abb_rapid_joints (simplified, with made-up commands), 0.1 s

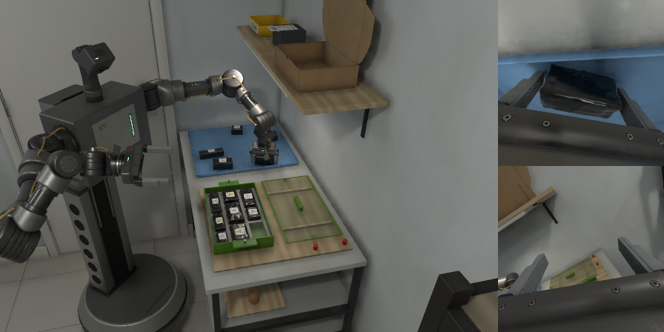R joints 73 55 -33 141 -61 -34 -41, 536 -200 1285, 84 53 -7, 50 -82 -27, 110. L joints 96 51 -130 80 -72 -4 -129, 479 581 848, -13 34 -93, -93 -37 0, 110. Torso joints 745. Base. Camera 1208 -946 1919, -40 74 -55, 88 47 0
T_ROB_R: MoveAbsJ [72.9,54.7,-33.1,140.6,-60.8,-34.0,-41.3], v10, fine, tool0;
T_ROB_R: g_MoveTo 110.0;
T_ROB_L: MoveAbsJ [96.5,51.3,-130.2,80.0,-72.3,-3.8,-129.0], v10, fine, tool0;
T_ROB_L: g_MoveTo 110.0;
Set_torso [745.1];
Set_base [0.0,0.0,0.0];

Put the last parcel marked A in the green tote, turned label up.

T_ROB_R: MoveAbsJ [72.7,54.7,-33.1,140.5,-60.7,-34.0,-41.4], v10, fine, tool0;
T_ROB_L: MoveAbsJ [97.9,61.6,-126.3,79.4,-64.4,5.7,-139.9], v500, fine, tool0;
